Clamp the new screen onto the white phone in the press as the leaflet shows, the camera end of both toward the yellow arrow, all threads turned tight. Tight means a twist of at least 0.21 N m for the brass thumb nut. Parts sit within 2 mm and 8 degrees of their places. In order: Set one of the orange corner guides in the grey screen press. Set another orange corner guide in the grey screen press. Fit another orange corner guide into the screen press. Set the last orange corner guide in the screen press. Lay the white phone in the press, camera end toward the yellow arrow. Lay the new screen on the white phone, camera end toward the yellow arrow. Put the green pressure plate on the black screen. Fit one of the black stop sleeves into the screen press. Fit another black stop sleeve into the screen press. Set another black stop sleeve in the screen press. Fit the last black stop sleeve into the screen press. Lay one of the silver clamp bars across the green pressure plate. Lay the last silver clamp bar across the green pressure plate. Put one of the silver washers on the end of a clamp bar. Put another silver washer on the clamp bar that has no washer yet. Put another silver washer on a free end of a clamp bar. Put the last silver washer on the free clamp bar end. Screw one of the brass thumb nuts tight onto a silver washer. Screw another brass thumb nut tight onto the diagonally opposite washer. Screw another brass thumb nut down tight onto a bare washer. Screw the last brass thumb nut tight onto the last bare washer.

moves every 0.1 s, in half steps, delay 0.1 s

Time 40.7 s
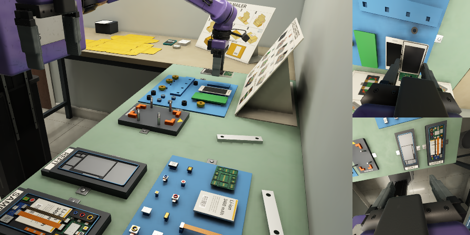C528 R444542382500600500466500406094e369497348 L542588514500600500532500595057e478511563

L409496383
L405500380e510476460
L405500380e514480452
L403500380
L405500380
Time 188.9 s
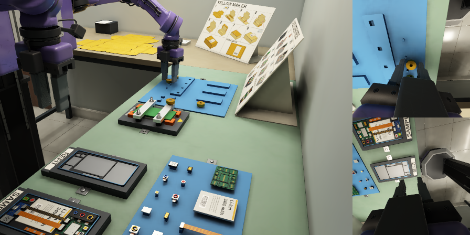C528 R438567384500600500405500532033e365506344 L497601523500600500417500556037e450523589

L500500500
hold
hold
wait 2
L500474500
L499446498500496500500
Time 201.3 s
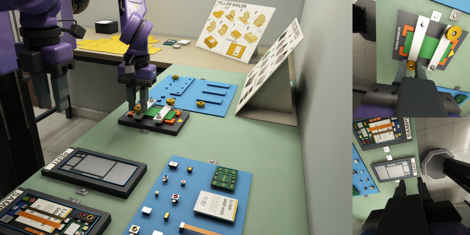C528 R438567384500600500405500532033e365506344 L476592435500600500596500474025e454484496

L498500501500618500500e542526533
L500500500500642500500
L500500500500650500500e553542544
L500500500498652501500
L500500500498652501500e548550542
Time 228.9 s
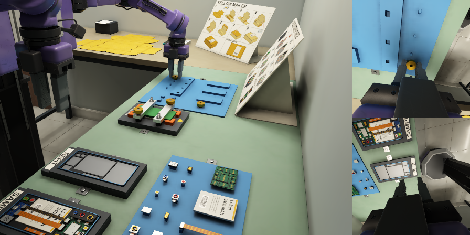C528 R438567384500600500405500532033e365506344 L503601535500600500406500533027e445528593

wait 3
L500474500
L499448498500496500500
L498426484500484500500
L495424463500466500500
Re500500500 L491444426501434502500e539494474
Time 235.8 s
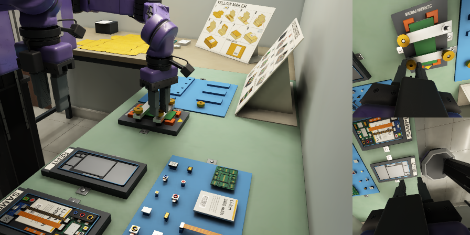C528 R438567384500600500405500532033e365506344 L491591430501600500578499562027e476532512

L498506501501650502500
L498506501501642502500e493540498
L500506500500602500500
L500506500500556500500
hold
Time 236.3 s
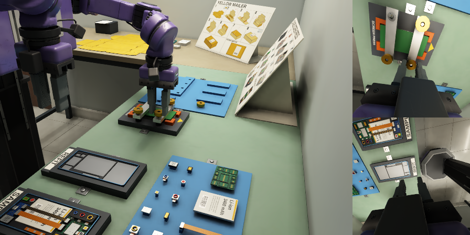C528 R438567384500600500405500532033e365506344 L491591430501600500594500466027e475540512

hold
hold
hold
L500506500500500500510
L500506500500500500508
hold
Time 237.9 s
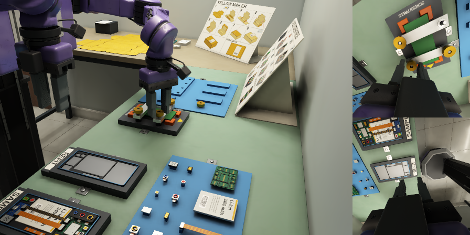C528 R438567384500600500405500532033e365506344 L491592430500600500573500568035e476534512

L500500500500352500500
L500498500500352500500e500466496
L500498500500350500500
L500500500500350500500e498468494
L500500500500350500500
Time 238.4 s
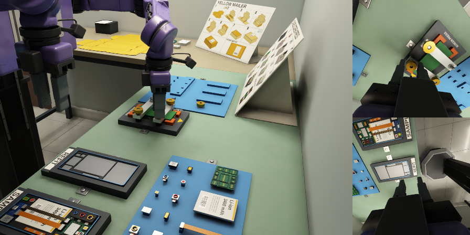C528 R438567384500600500405500532033e365506344 L491592430500600500473500596035e477526512

L500500500500352500500e496468495
L500498500500352500500
L500500500500350500500e493462492
L501500502500350500500
L500500500500350500500e491466488
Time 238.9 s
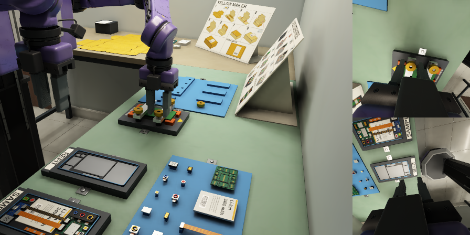C528 R438567384500600500405500532033e365506344 L491592430500600500402500521035e476518510

L500498500498352501500
L500500500498352501500
L501498502500352500500e486460486
L498500501500350500500
L500498500500350500500e482462481
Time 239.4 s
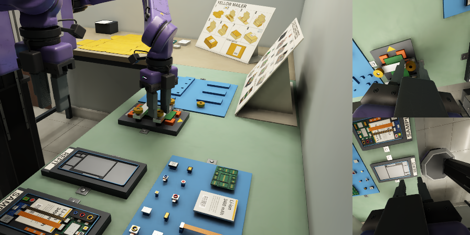C528 R438567384500600500405500532033e365506344 L491592430500600500436500423035e473510507

L500500500500350500500
L501500502500352500500e477462479
L501500502500352500500
L500500500500352500500e473466474
L500498500500350500500
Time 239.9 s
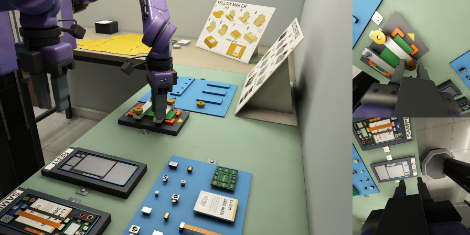C528 R438567384500600500405500532033e365506344 L491592430500600500539500408035e469501502

L500498500500350500500
L500498500500374500500e459462464
L500498500499414498500
L502500499499456498465
L501500502
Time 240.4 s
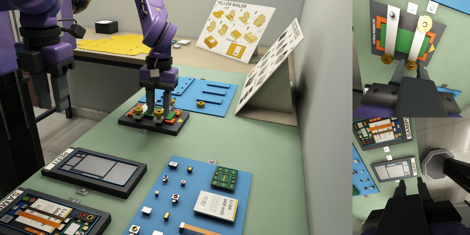C528 R438567384500600500405500532033e365506344 L491592430500600500598500480035e461494495

L501500502
hold
L499500503500526500500
L499500503500572500500
L499500503501616502500e530524527
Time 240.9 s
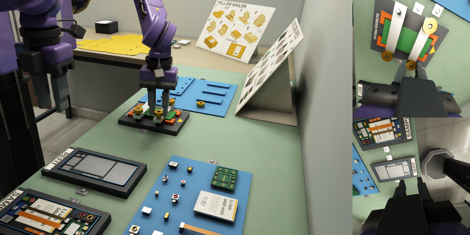C528 R438567384500600500405500532033e365506344 L491592430501600500599499485026e460493495

L501500502500642500500
L501500502500650500500e539538535
L501500502500650500500
L503500501500650500500e534542532
L502500499500650500500
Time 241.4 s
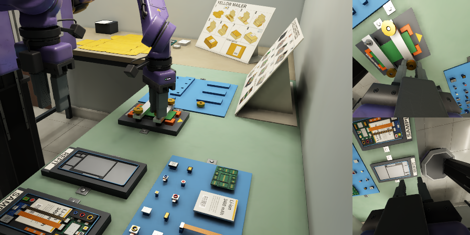C528 R438567384500600500405500532033e365506344 L491592430500600500545500411026e467499501

L502500499500650500500e527544526
L502500499500650500500
L501500497500650500500e521544522
L501500497500650500500
L501500497500650500500e517548517
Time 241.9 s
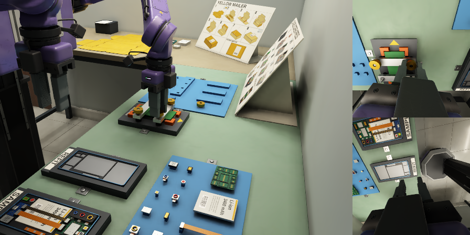C528 R438567384500600500405500532033e365506344 L491592430500600500441500419026e472507507

L501500497500650500500
L501500497500650500500e513546512
L499500498500650500500
L499500498500650500500e509546514
L499500498500652500500
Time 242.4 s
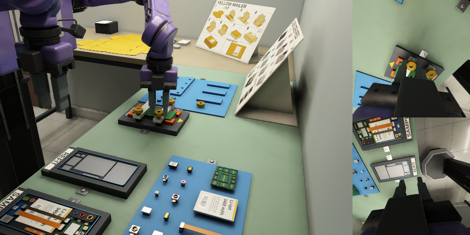C528 R438567384500600500405500532033e365506344 L491592430500600500401500516025e475516510

L499500498500652500500
L499500498500652500500e505542507
L499500498500650500500
L497500499501650502500e501542504
L497500499501650502500
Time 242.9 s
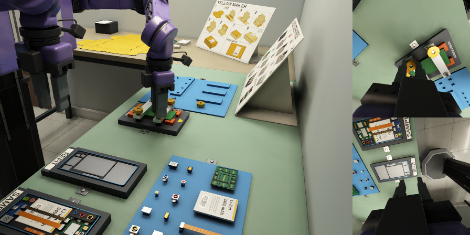C528 R438567384500600500405500532033e365506344 L491592430501600500470500595025e477525512

L497500499501650502500e499538503
L497500499500650500500
L497500499500650500500e497540503
L497500499500652500500
L497500499500652500500e496534501
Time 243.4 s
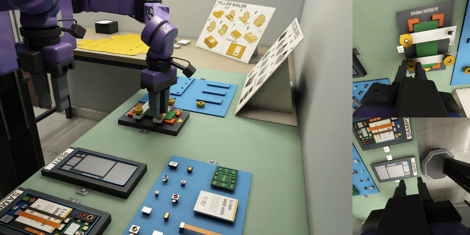C528 R439567384500600500405500532033e365506344 L491592430500600500571500571025e476532512

L497500499500652500500e496532500
L498500501500650500500e494538500
L500500500500624500500e492540497
L500500500500578500500
hold
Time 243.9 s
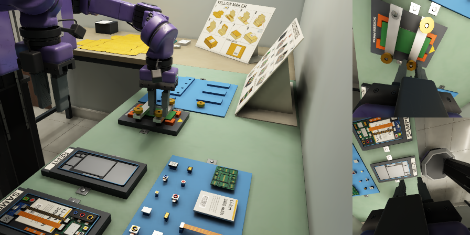C528 R439567384500600500405500532033e365506344 L491592430500600500596500472025e475540512

hold
hold
hold
L500500500500500500510
hold
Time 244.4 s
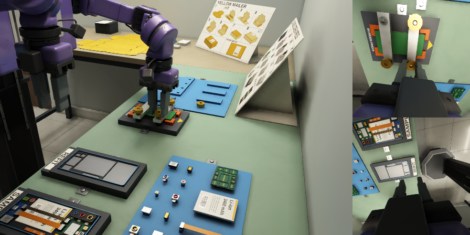C528 R438567384500600500405500532033e365506344 L491592430500600500591500458025e475542512

hold
hold
L500500500500492500500
L500500500500450500500
L500500500500404500500e504480500
L500500500500368500500
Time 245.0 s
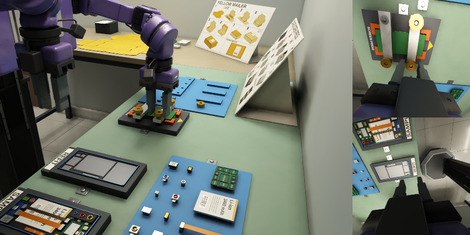C528 R438567384500600500405500532033e365506344 L491592430500600500593500464035e475541512

L498500501500354500500e504476500
L500498500500350500500
L500498500500348500500e503470503
L500500500500348500500
L500500500500348500500e502470499
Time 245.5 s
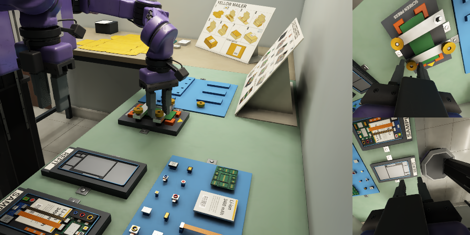C528 R438567384500600500405500532033e365506344 L491592430500600500579500561035e476535512

L501500502500348500500
L500500500500348500500e501466502
L500498500500348500500
L500498500500348500500e499468498
L500498500500348500500
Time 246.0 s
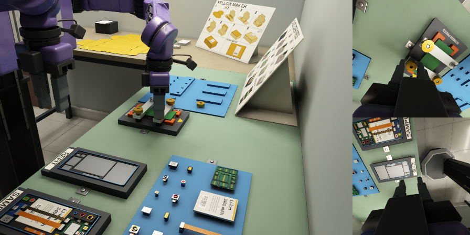C528 R438567384500600500405500532033e365506344 L491592430500600500480500598035e477528512

L500500500500348500500
L498500501500348500500e495460493
L500498500500348500500
L500500500500348500500e493464492
L500500500500348500500
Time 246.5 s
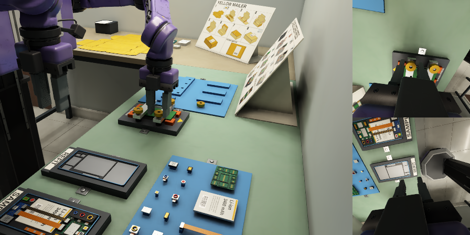C528 R438567384500600500405500532033e365506344 L491592430500600500403500526035e476519510

L500500500500348500500e489462489
L500498500500348500500
L501498502500348500500e487462488
L500498500500348500500
L500500500498348501500e483462483
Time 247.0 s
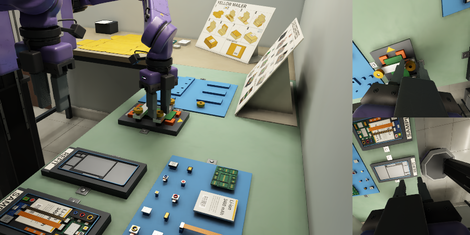C528 R438567384500600500405500532033e365506344 L491592430500600500434500425035e473510507

L500500500498348501500
L500500500500348500500e480464480
L501498502500350500500
L501498502500350500500
L500500500500356500500e470464473
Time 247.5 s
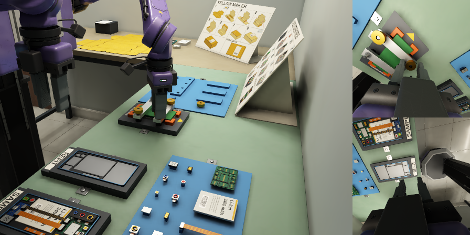C528 R438567384500600500405500532033e365506344 L491592430500600500538500407035e469502503

L500500500500392500500
L500500500500434500465
L500500500500470500500
hold
hold
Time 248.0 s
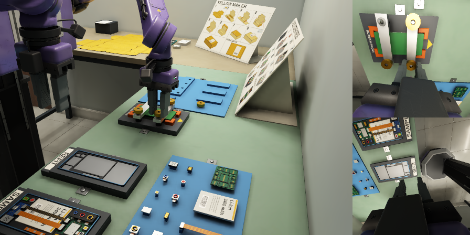C528 R438567384500600500405500532033e365506344 L491592430500600500589500455025e465497499

L500498500500508500500
L500500500500550500500
L500500500500598500500e524526523
L500500500500634500500
L500500500500648500500e531540531
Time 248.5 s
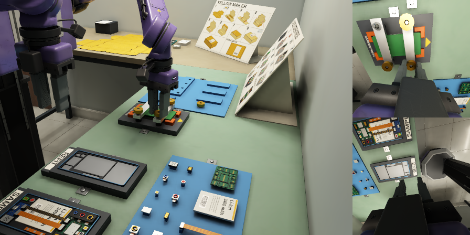C528 R438567384500600500405500532033e365506344 L491592430500600500577500436025e466498500

L500500500500652500500
L500500500500652500500e528546528
L502500499500652500500
L502500499501652502500
L501500497501654502500e518548519
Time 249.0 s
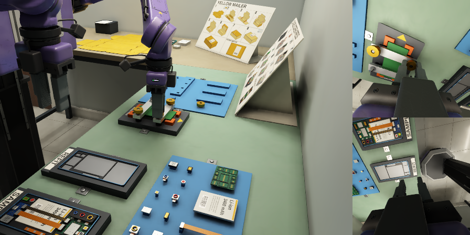C528 R438567384500600500405500532033e365506344 L491592430500600500479500402025e472507506

L501500497500654500500
L501500497500654500500e515546516
L501500497498652501500
L500500496498652501500e511546511
L499500496500652500500
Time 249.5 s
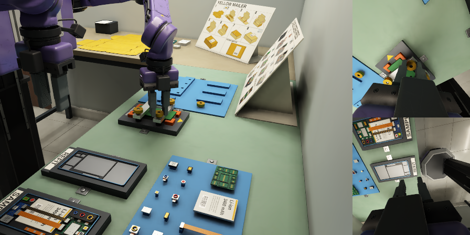C528 R438567384500600500405500532033e365506344 L491592430500600500403500477025e475516510

L499500496500654500500e506542511
L499500496501654502500
L499500496501654502500e504544505
L497500497501654502500
L497500497501654502500e500542506
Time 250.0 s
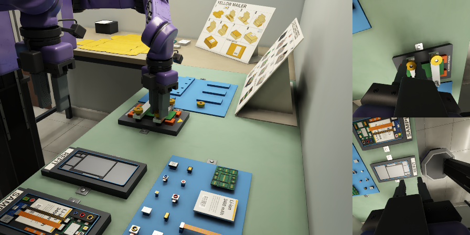C528 R439567384500600500405500532033e365506344 L491592430500600500436500577025e476524511

L497500497501654502500
L497500497501654502500e498540505
L497500499500654500500
L497500499500652500500e497536503
L497500499500652500500e496534501
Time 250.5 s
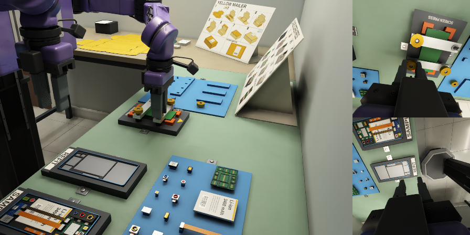C528 R439567384500600500405500532033e365506344 L491593430500600500542500591025e477532512

L497500499500652500500e495538498
L498500501500654500500
L498500501500654500500e494534500
L498500501500646500500
L498500501500604500500e494526496
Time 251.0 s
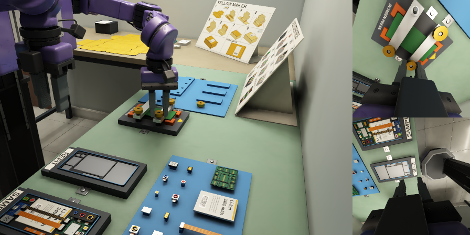C528 R438567384500600500405500532033e365506344 L491593430500600500600500502025e476539512

L500500500500556500500
hold
hold
hold
hold
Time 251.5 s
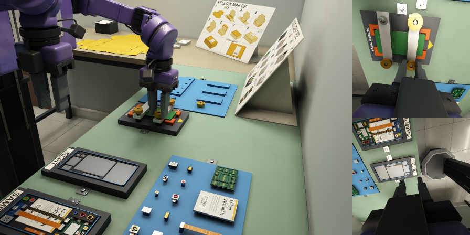C528 R438567384500600500405500532033e365506344 L491593430500600500591500458025e475542512

L500498500500500500510
hold
hold
hold
L498500501500474500500
L500500500500426500500e504482500
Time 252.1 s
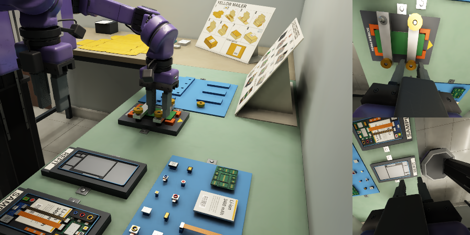C528 R438567384500600500405500532033e365506344 L491592430500600500591500458035e475542512

L500500500500382500500e505476502
L500500500500358500500
L501500502500352500500e505472502
L501500502500350500500
L501500502500348500500e504472499
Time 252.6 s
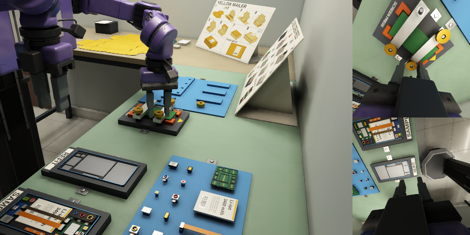C528 R438567384500600500405500532033e365506344 L491593430500600500595500532035e476537512

L500500500500348500500
L500498500500348500500e502468499
L500498500500348500500
L500500500500348500500e500466496
L500500500500348500500
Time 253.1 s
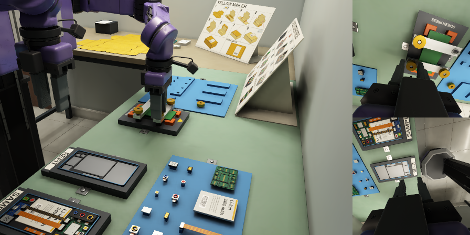C528 R438567384500600500405500532033e365506344 L491593430500600500514500599035e476530512

L500500500500348500500e499468496
L500498500500348500500
L500498500500348500500e496462495
L500498500500348500500
L500500500500348500500e495466491
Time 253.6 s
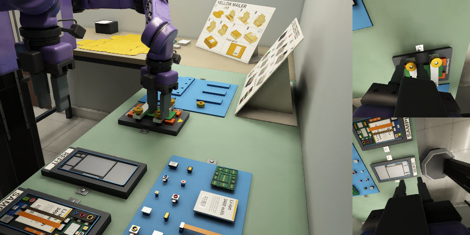C528 R438567384500600500405500532033e365506344 L491593430500600500417500556035e476522511

L501500502500348500500
L498500501500348500500e492464495
L500498500500348500500
L500498500500348500500e488460490
L500498500500348500500
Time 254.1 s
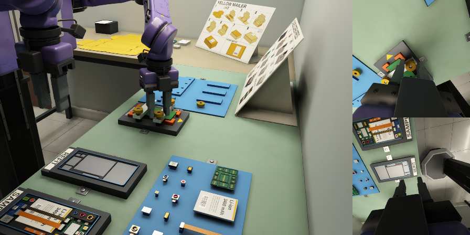C528 R438567384500600500405500532033e365506344 L491593430500600500413500451035e475514509

L500500500500350500500e484460485
L500500500500348500500
L500500500500348500500e480460480
L500498500500348500500
L500500500500348500500e476464477
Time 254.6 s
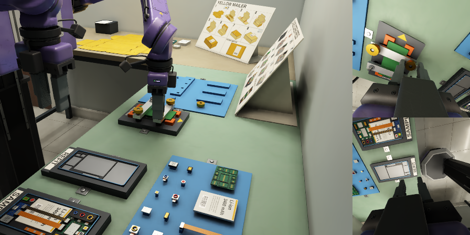C528 R438567384500600500405500532033e365506344 L491593430500600500506500400035e471505504

L501500502499348498500
L501500502499372498500
L501498502500414500500
L500498500500456500465
L500500500500482500500
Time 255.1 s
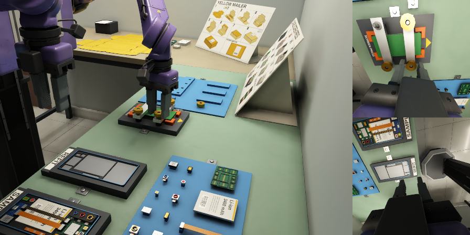C528 R438567384500600500405500532033e365506344 L491593430500600500586500449035e465498499

L500500500
hold
L500500500500526500500e511510511
L500500500500570500500
L500500500500610500500e527532526
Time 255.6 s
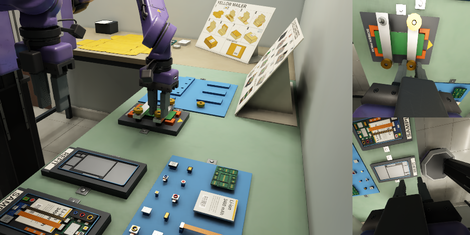C528 R438567384500600500405500532033e365506344 L491592430500600500589500454025e465497499

L500500500500632500500
L500500500500640500500e528540528
L500500500501642502500
L500500500501644502500e524544525
L502500499501642502500
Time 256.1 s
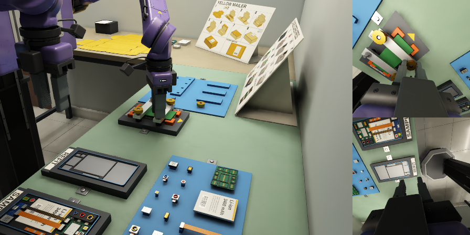C528 R438567384500600500405500532033e365506344 L491593430501600500519500402025e470504504

L501500497500642500500e519542521
L501500497498642501500
L501500497498644501500e515542518
L501500497498644501500
L501500497500642500500e511542511
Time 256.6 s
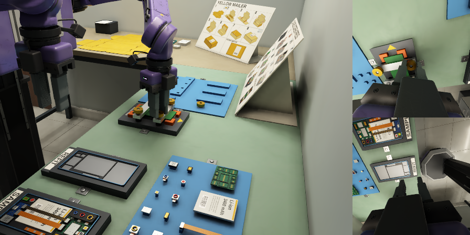C528 R438567384500600500405500532033e365506344 L491593430500600500424500435025e474513508

L499500498500642500500
L499500496500642500500e508544510
L499500496500644500500
L499500496500644500500e505540507
L499500496501644502500
